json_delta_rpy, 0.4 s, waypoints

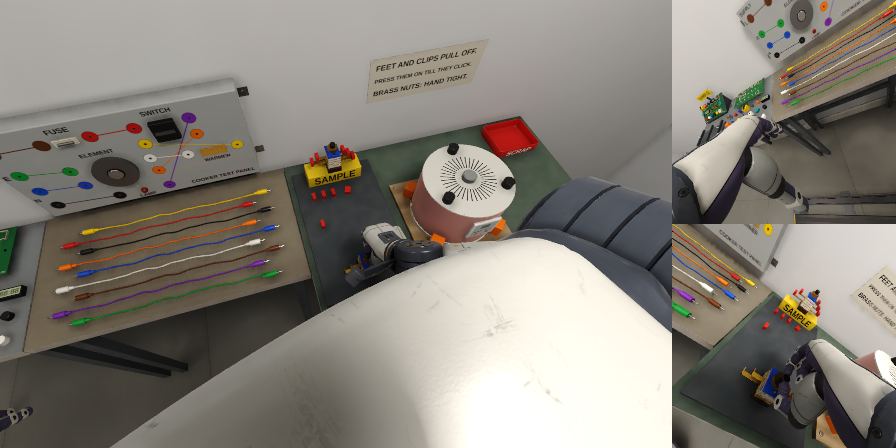R 303 -265 860, 4 4 -100, 95 -30 3, 2, tips 17 36 104, 18 60 106, 6 45 62, -10 43 56, -21 42 51. L 317 381 932, 0 0 -100, -100 0 0, 96, tips 15 12 123, 21 -106 124, 4 -106 125, -13 -107 122, -28 -104 102. Base. Head -34 60. Camera 102 -35 1526, 41 -28 -87, -56 -83 0

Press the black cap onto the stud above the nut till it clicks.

{"right": {"position": {"x": -2.5, "y": -3.4, "z": -18.0}, "rotation": {"roll": -0.3, "pitch": 1.1, "yaw": -0.1}, "grip": 0.00, "thumb": {"thumb_x": 4.1, "thumb_y": 26.4, "thumb_z": -17.1}, "index": {"index_x": 6.0, "index_y": -28.1, "index_z": -17.9}, "middle": {"middle_x": 0.0, "middle_y": 0.0, "middle_z": -0.1}, "ring": {"ring_x": -0.2, "ring_y": -0.5, "ring_z": -0.4}, "little": {"little_x": 0.0, "little_y": 0.0, "little_z": -1.0}}, "left": {"position": {"x": 2.1, "y": -1.1, "z": -0.1}, "rotation": {"roll": 0.1, "pitch": 0.1, "yaw": 0.0}}, "base": {"forward": 0.0, "left": -0.1, "turn_left": 0.0}, "head": {"pan": -0.1, "tilt": -0.1}}
